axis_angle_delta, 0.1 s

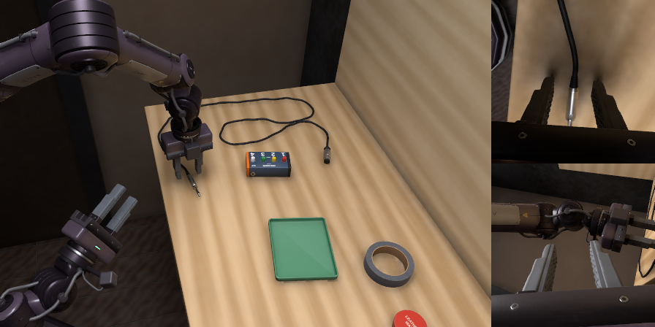R 354 249 150, 19 92 34, 26 28 -92, 36. L 371 482 23, -2 1 -100, 69 72 0, 40. Camera 781 -272 849, -24 69 -68, 93 36 4

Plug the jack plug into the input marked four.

right position: 0.0 0.0 0.0
left position: 0.0 -0.1 -0.6; rotation: 0.71 -0.64 -0.29 0.1
